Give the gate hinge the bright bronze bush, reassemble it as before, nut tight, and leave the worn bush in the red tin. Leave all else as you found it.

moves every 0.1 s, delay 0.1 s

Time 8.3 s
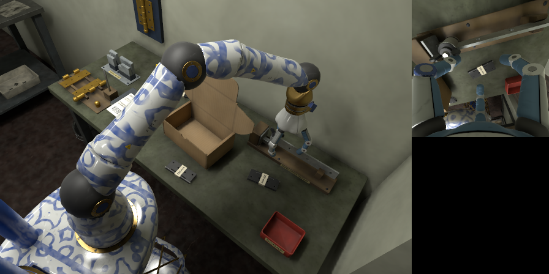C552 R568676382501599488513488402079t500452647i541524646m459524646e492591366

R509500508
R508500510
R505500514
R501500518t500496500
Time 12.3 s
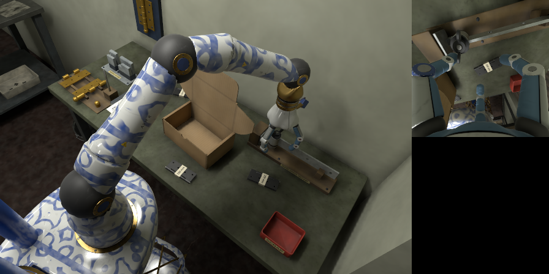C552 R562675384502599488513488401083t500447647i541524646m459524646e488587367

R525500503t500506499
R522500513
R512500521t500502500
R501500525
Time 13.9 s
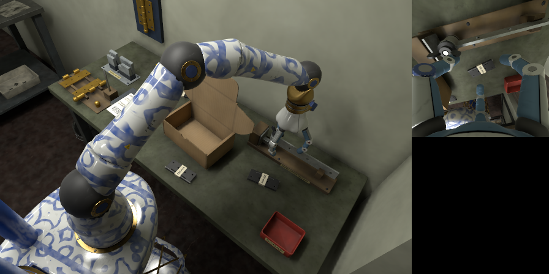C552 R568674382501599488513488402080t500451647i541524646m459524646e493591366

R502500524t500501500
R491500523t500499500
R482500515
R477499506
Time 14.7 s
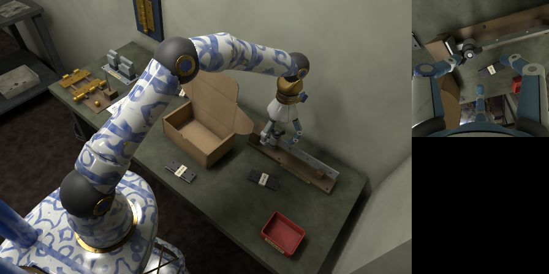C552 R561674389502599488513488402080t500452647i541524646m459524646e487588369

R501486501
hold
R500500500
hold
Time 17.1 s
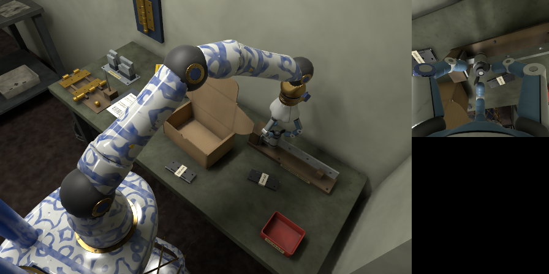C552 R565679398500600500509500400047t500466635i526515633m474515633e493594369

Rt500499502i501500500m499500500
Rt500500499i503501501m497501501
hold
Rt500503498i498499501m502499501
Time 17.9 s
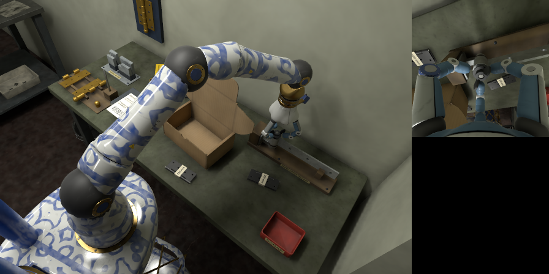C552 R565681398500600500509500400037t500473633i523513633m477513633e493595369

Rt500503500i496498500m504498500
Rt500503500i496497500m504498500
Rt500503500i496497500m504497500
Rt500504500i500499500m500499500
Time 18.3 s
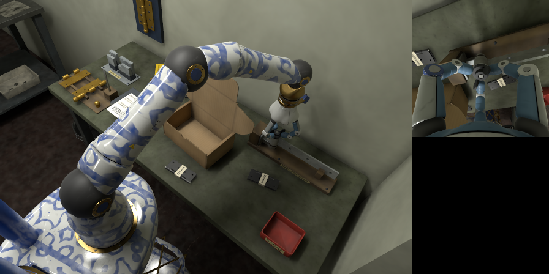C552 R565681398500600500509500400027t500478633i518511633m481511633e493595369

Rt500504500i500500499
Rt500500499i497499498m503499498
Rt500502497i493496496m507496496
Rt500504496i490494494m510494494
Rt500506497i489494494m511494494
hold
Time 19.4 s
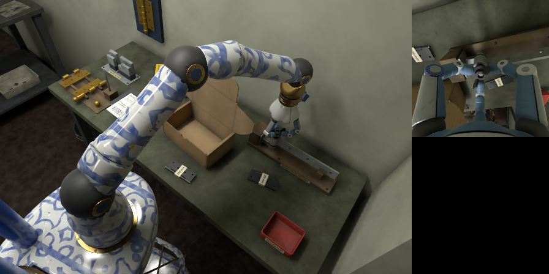C552 R565679398500600500516500401025t500480633i518510633m482510633e493594369

R500492499500492500500
R501487495500492500500
R502484488500491500500
R505489474500487500500
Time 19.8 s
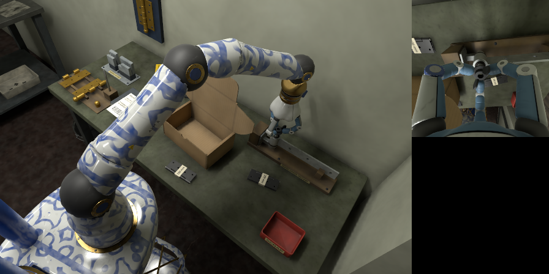C552 R565676398500600500527500404026t500479633i518510633m482510633e493592367

R508497461500483501500
R510502451500481501500
R510502449500479500500
R510502448500479500500
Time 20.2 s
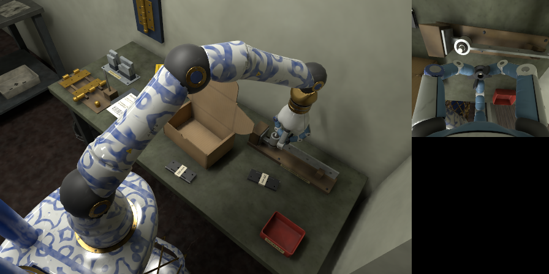C552 R569674383500600500549500413025t500479633i518510633m482510633e494587360

R510502447499479500500
R511503447499479500500
R510505449499478500500m512495493
R509515455500476500500
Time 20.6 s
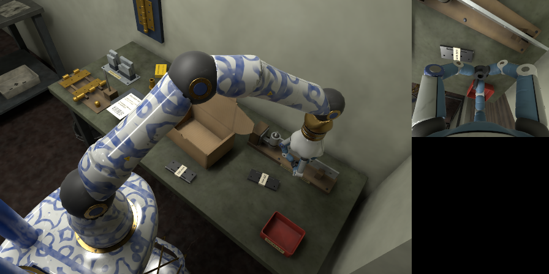C552 R573675361500600500573500432025t500479633i518510633m482510633e498584349

R508526463500475500500
R505532477499478500500
R502533490499483500500
R500530497500487500500
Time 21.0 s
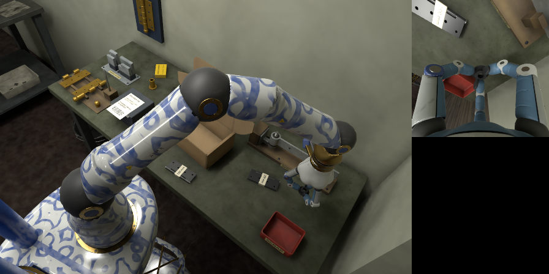C552 R577684345500600500592500460025t500480632i519510633m482510633e503587341

R500524500500490500500
R500513500
hold
R500499500500500500500
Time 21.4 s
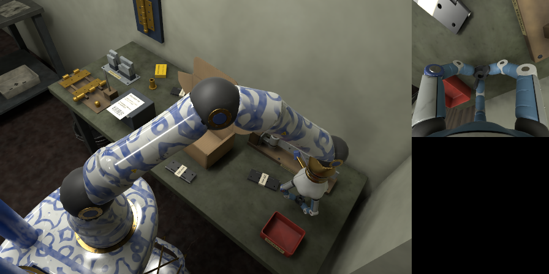C552 R577694345500600500597500474025t500480632i519510633m482510633e507591340

R500499500
R500501500
R500508500
R500514500
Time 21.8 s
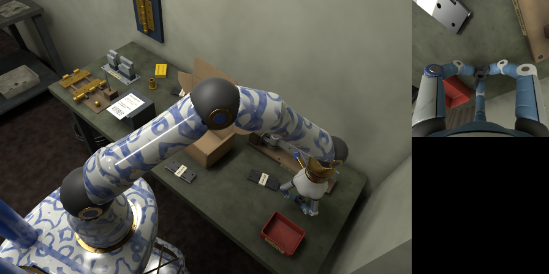C552 R577695345500600500597500474025t500480632i519510633m482510633e507591340

R500517500
R499516500
R499512500
R500509500t500506497i488495493
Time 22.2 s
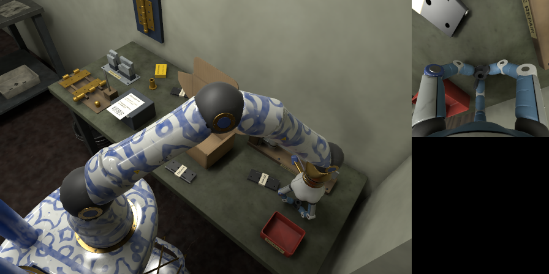C552 R577701345499600500597500474025t500480632i519510633m482510633e509594341

hold
hold
R500498500t500505497i491497495m509497495
R500494500t500502499i497499498m503499498
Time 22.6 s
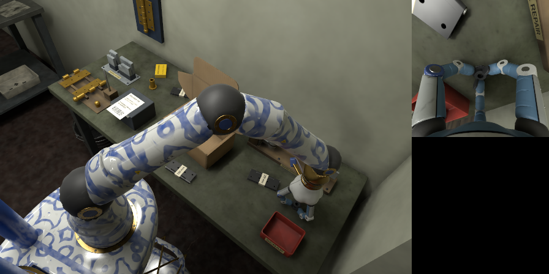C552 R577703345500600500597500474026t500479633i518510633m482510633e510595341

R500490500500499500500t500499500i501500500m499500500
R500487499500498500500t500498500i501501500m499501500
R500481499500493500500t500497500i502501500m498501500
R500473500500487500500t500496500i504502500m496503500
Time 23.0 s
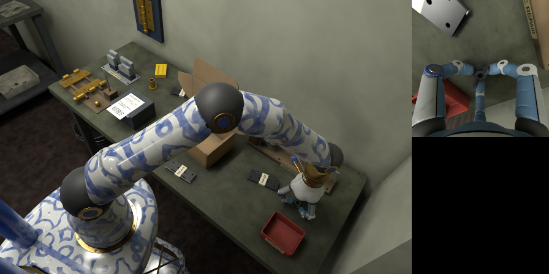C552 R577700344500600500597500476027t500479633i519510633m481510633e509594341

R500463502500481500500t500496500i504502500
R501457506500476500500i502502500
R502461518500471500500t500499500
R505470532500468500500
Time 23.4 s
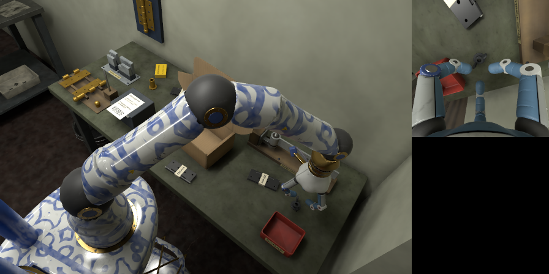C552 R577685345500600500600500502035t500474633i523512633m478513633e504587338

R507484544499469501500
R507495550499471501500
R507500553500472500500
R507501551501474500500
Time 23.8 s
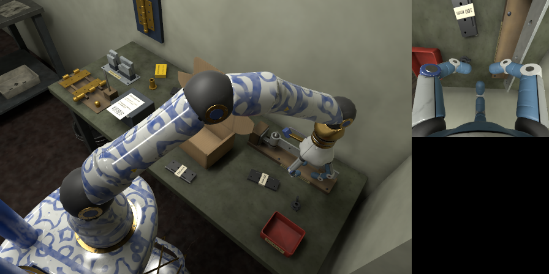C552 R579677362500600499589501545036t500474633i522513633m477513633e505589343

R507502545500477500500
R506505539500480500500
R504512526501487499500
R502519513501494499500
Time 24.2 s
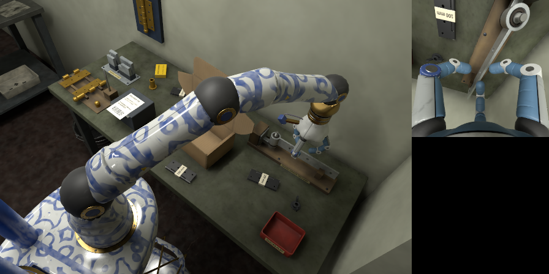C552 R582678382499600499568501573036t500474633i522513633m477513633e509599350

R501521504500498500500
R500518501
R500510500
hold
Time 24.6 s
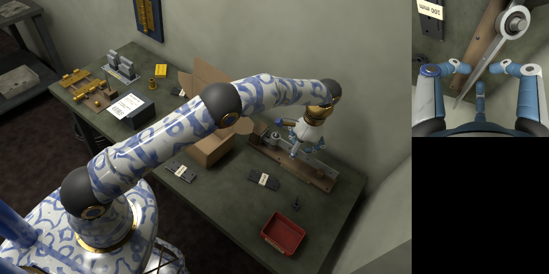C552 R582686385500600499564501577036t500474633i522513633m477513633e511604352

R500500499
hold
Rt500504500i497498500m503498500
Rt500506500i495497500m505497500
hold
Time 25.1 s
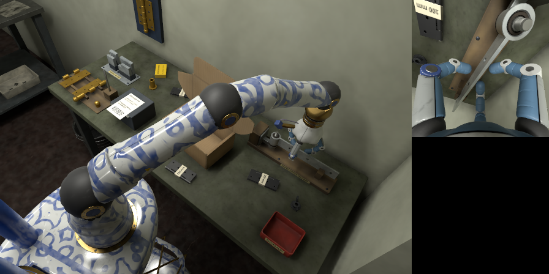C552 R582687385500600500564501577035t500475633i522513633m478513633e511604352

Rt500504500i495497499m505497499
Rt500503500i495497499m505497499
Rt500503500i495497500m505497500
Rt500503500i496498500m505498500
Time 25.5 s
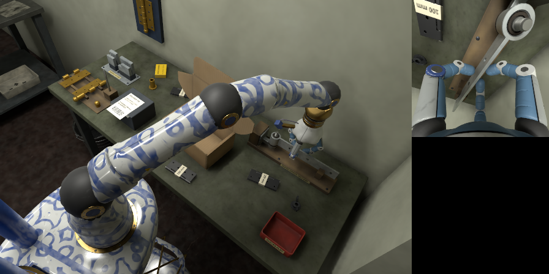C552 R582687385500600500564500577021t500481633i516509633m484509633e511604352

Rt500504500i496498500m505498500
Rt500504500i495497500m505497500
Rt500505500m505497500
Rt500505500i495497500m505497500
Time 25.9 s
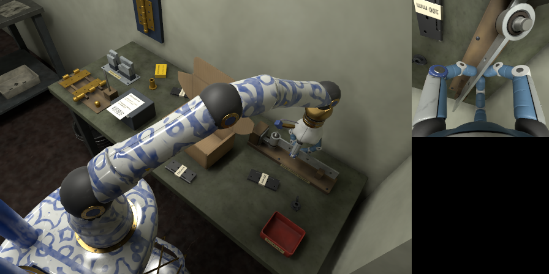C552 R582687385500600500564500577011t500485633i511506633m489506633e511604352

Rt500500499i500500499m505497499
Rt500501499i499499499m501498499
Rt500507494i491494492m508494492
Rt500514490i483490485m515490484
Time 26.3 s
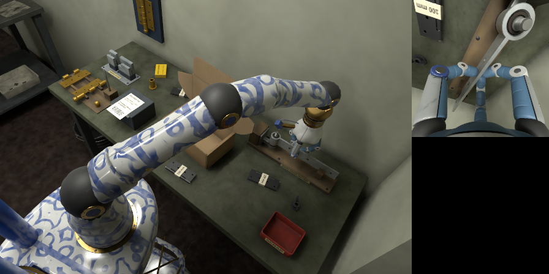C552 R582687385500600500564501577005t500487633i509505633m493505633e511604352

Rt500518487i480488480m519487479
R500498500t500517488m519488480
R500492500m519487480
R500485500
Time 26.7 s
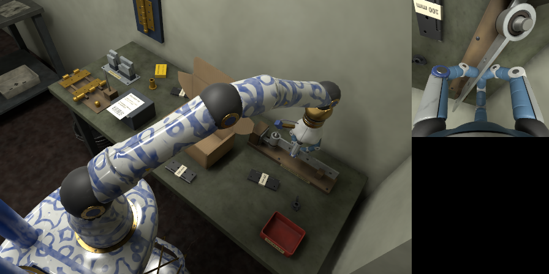C552 R582687385500600500564501577002t500489632i506505631m495505632e511604352

R499480500t500516487
R500477500
R500476500
R500479500
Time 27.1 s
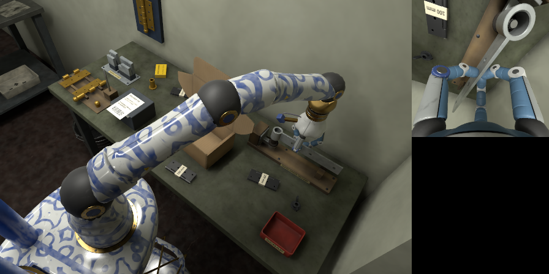C552 R582679385500600500564500577002t500489632i506505631m495505632e510602352

R499487500
hold
hold
hold
R499488496
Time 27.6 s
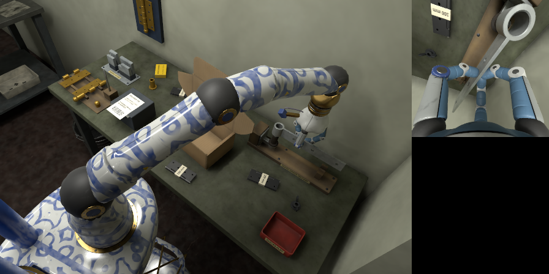C552 R582675385500600500564500577002t500489632i506505631m495505632e509601352

R497479489501501500500
R493483473501504499500
R489495459500506499500
R488510455500506499500
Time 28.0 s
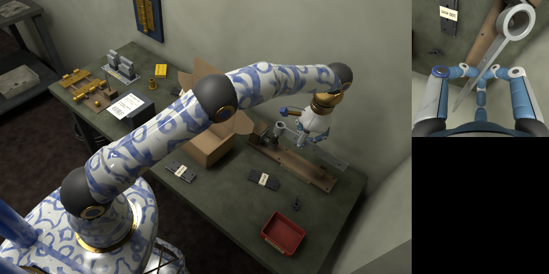C552 R581670380500600500566499575002t500489632i506505631m495505632e507595348

R489522459501505499500
R493535475501503499500
R497542490
R499541499
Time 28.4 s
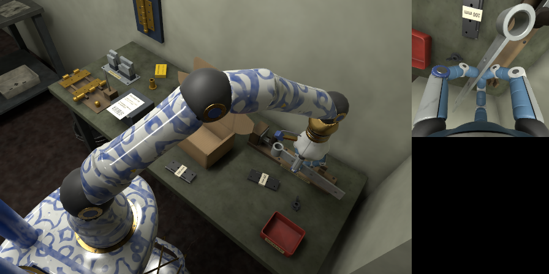C552 R577679364502600502571497570002t500489632i506505631m495505632e503587341

R499534500
R499525500500500499500
R499518500
R500512500
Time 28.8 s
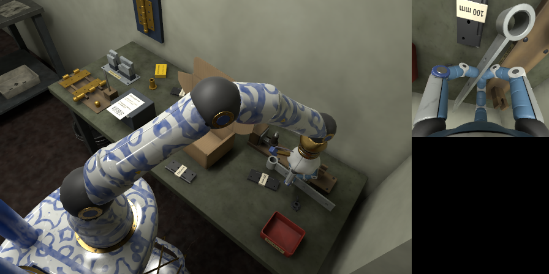C552 R577695363503600501571497570002t500489632i506505631m495505632e507592342

R500508500
hold
R500500500
hold
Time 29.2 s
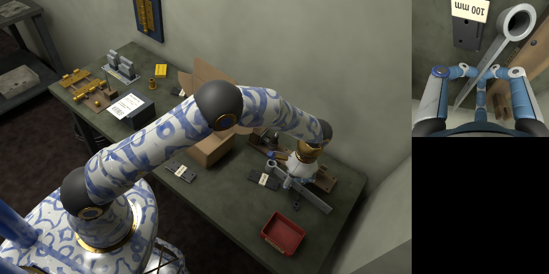C552 R577699363503600502571497570002t500489632i506505631m495505632e508594342

hold
Rt500509494i490493491m510493491
R500498501t500501500i499500500m501500500
R500495501t500499500i501500500m499500500
R500489500t500498500i501501500m499501500
R500479500500502500500t500498499i502501499m499501499
R500470500500503501500t500497499i502501499m498501499
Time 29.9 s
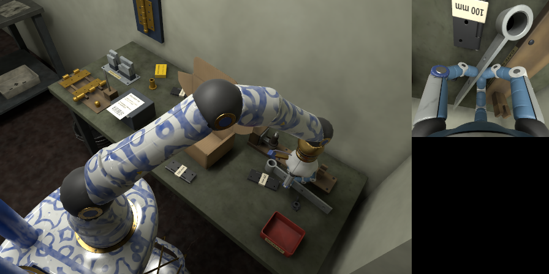C552 R577697364503600501571497570005t500487633i507506632m493506633e508593342

R499461502500507502500t500492500i508504500m491504500
R498457505499510502500t500487502i513506501m486507501
R494462519499513502500t500489500i513506501m486506500
R489473534499514502500t500494500i509504501m491504500
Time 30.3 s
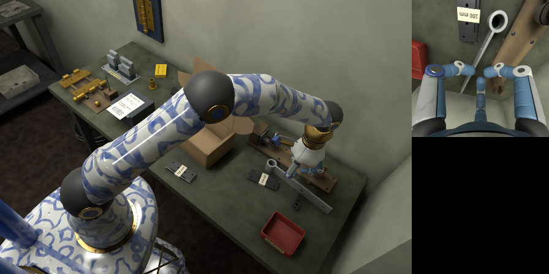C552 R577681364502600501577498563021t500479633i514509632m486510632e504588342

R485486545500513501500
R484496548500512500500
R485500548500511500500i501500500
R486502545500510500500i501500500
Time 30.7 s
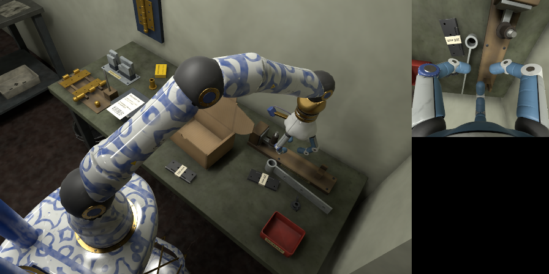C552 R571674381500600500588500547037t500473633i522513633m477513632e499587351

R488506535501508500500
R491512526501506500500
R496518514500504500500
R499521505
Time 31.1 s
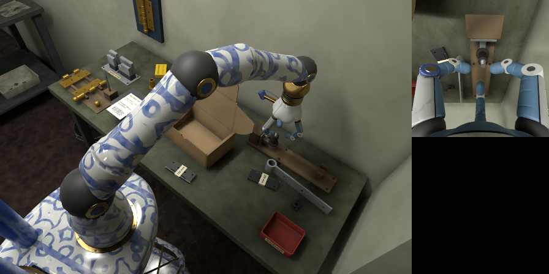C552 R565677397500600500593500536038t500473633i523513633m477514632e497590359

R500520500
R500516500
R500510500
hold
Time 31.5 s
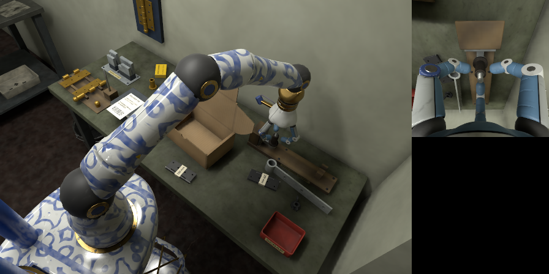C552 R565685398500600500594500534038t500473633i523513633m477514632e499593361

hold
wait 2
Rt500503500i497499500m502499500
Rt500506500i496497500m504497500
Ri496497500
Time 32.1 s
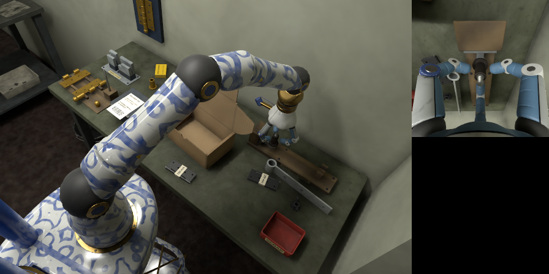C552 R565686398500600500594500534037t500473633i523513633m477513632e499593361

Rt500504500i496497500m504497500
Rt500503500i495498500m504498500
Rt500503500i495498500m504498500
Rt500503500i495498500m504498500
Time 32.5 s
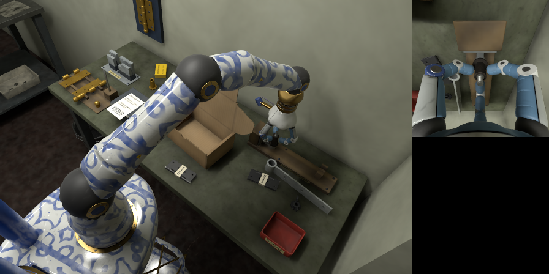C552 R565686398500600500594500534025t500479633i518510633m482510632e499593361

Rt500504500i495497500m504498500
Rt500504500i500499500m504498500
Rt500500499i499499499m501499499
Rt500503497i493496495m506497496
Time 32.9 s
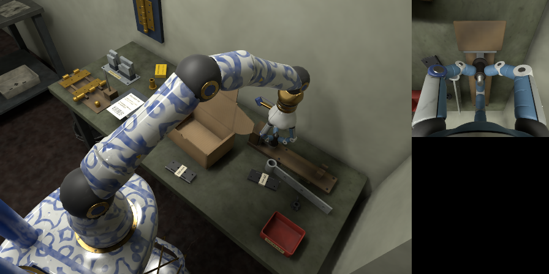C552 R565686398500600500594500534018t500483634i515508634m485509633e499593361

Rt500507494i488493491m510494492
R500498500t500507496i490494493m509495494
R499491500i491495494
R499482500
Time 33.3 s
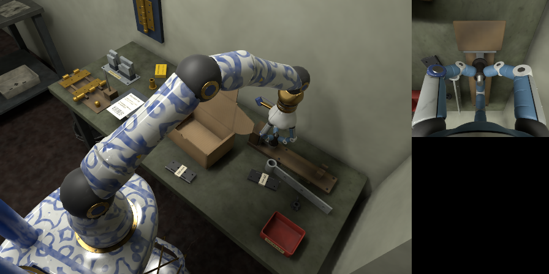C552 R565685398500600500594500534016t500483632i513507632m486508632e499593361

R499475500m508494494
R500472499t500506496i490495494m509494494
R500470499t500507495i489494492m510493492
R500471497t500508494i487494491m512493491
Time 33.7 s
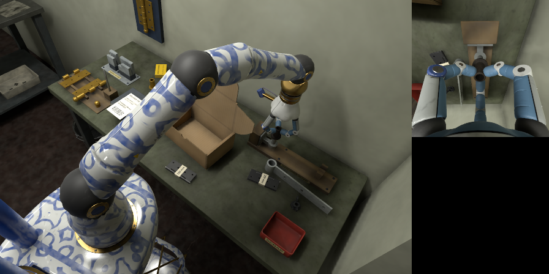C552 R565675398500600500594500534016t500483632i513507632m486508632e497590359

R499477484
R498484467t500508495
R497492453m512492492
R497499446
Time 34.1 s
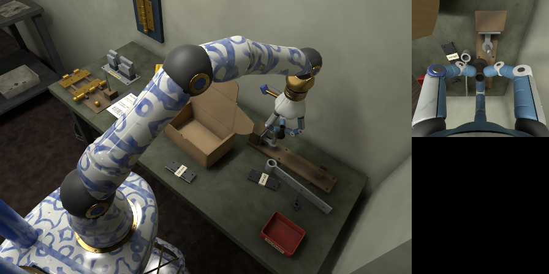C552 R565666389501600500594499535015t500484632i513507632m486508631e494584355

R496502443
R496502442
R496502442
R497503443
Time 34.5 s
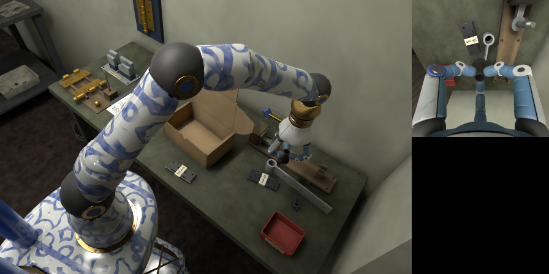C552 R564667365501600500594499534015t500484632i513507632m486508632e491576344

R497503443
R496502443500501501500
R496503444
R497505446
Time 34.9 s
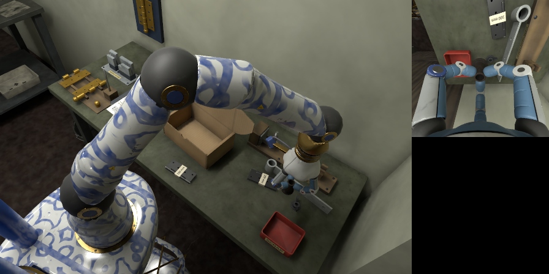C552 R563669340500600501594500534015t500484632i513507632m486508632e489572334

R497512455499500500500
R498518465
R499522479e509506490
R499522490
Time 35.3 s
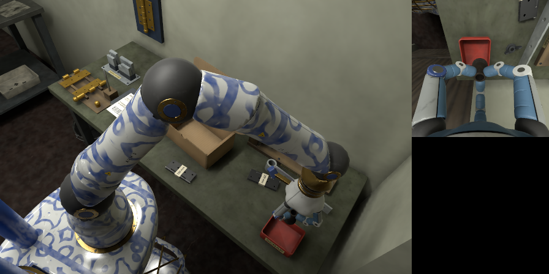C552 R562675323500600500594500534015t500484632i513507632m486508632e490572327

R499514497
hold
hold
hold
hold
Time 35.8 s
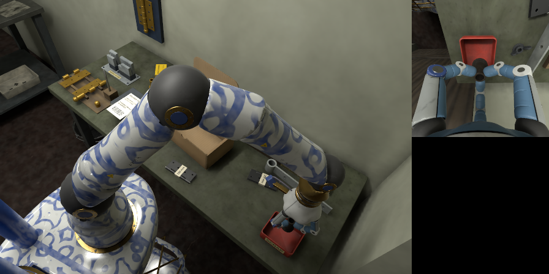C552 R562680321500600500594500534015t500484632i513507632m486508632e493574326

R499509500
R497519498
R497525498500499500500
R498524499
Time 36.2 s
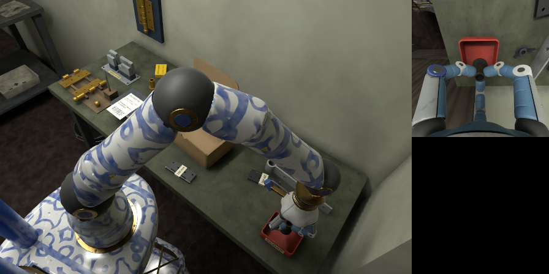C552 R561685321500600500594500534015t500484632i513507632m486508632e494575326

R499522500
R500519500
R500515500
R500510500
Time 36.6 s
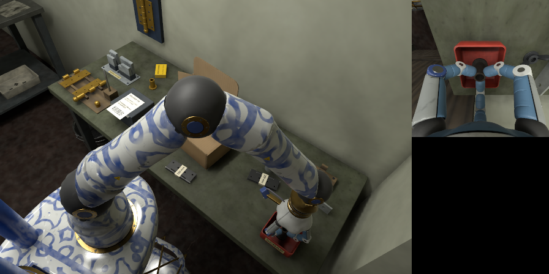C552 R561694321500600500594500535015t500484632i513507632m486508632e498579326

R500505500
hold
hold
Rt500504498i493497496m506495496
R499500500t500500501i499500500m501500500
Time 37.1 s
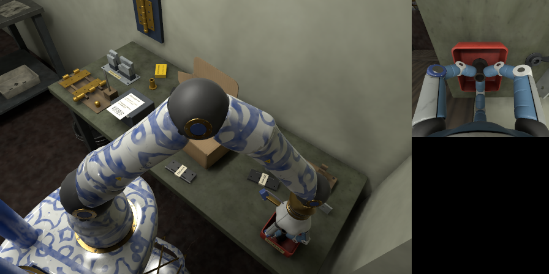C552 R561696321500600500594500535015t500483632i513507632m486508632e500580326

R499498500t500499500i501500500m499500500
R500495500t500498500i501501500m499501500
R500487500t500498499i502501499m498501499
R498479502t500497499i502501499
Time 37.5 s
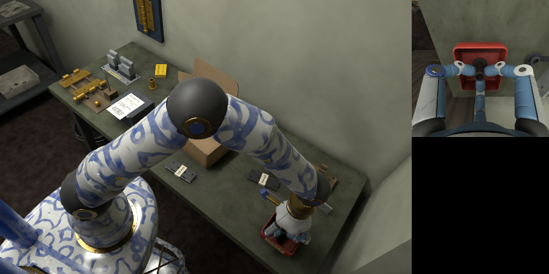C552 R561694321500600500594500535019t500481632i514508632m485509632e499579326

R489477512500499500500t500493500i508504500m493504500
R479480523500497500500i507504501
R469484533500496500500m495503501
R464488538500496501500
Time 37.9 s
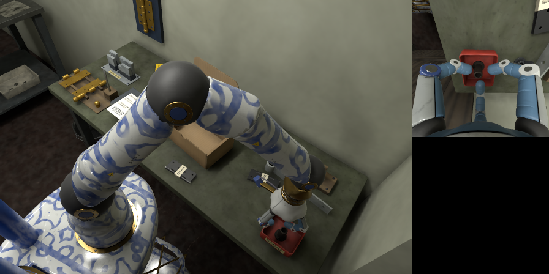C552 R555686327501600500593499537033t500475632i521512632m479512632e492573327

R462490540500495501500
R462490541500495501500
R461489540500495501500
R461489540500496501500
